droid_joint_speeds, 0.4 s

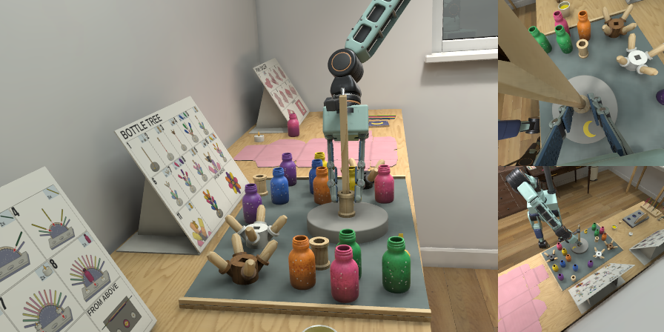R joints 6 52 31 99 10 36 -104, 469 278 90, -17 47 -87, 94 35 0, 34. Torso joints 413. Base. Camera 58 1218 458, 55 -79 -28, -83 -55 -8

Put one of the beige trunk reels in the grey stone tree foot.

[-0.01, 0.00, -0.01, -0.01, -0.01, 0.02, 0.02, 0.62, 0.000, 0.000, 0.000, 0.000]
